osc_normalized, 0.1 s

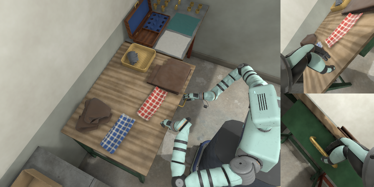R 496 -238 709, 54 15 -83, 80 22 56, 10, tips 13 28 105, 18 52 105, 3 49 105. L 518 113 908, 0 0 -100, -99 13 0, 27, tips 13 -20 104, 18 -59 105, 4 -59 105. Base. Camera 410 578 2148, 26 -43 -86, -89 -45 -5

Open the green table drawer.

[0.000, 0.000, 0.000, 0.000, 0.000, 0.000, 0.95, 0.000, 0.006, 0.000, 0.000, -0.007, 0.000, 0.000, -0.010, 0.000, 0.000, 0.000, 0.000, 0.000, 0.000, 0.000, 0.34, 0.000, 0.000, 0.000, 0.000, 0.000, 0.000, 0.000, 0.000, 0.000, 0.000, 0.000, 0.000]
